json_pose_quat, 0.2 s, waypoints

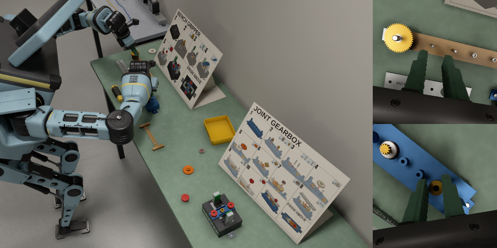R 549 -33 61, 17 29 -94, 87 -49 0, 19. L 549 261 89, 34 7 -94, 20 -98 0, 21. Base. Camera 358 -1254 1184, 20 65 -74, 96 -29 0
{"right": {"position": [0.549, -0.033, 0.061], "rotation": [0.084, -0.852, -0.496, -0.146], "gripper": 0.019}, "left": {"position": [0.549, 0.261, 0.089], "rotation": [0.016, -0.980, -0.097, -0.175], "gripper": 0.021}, "base": [0.000, 0.000, 0.000]}

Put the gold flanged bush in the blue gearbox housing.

{"right": {"position": [0.549, -0.033, 0.059], "gripper": 0.000}}
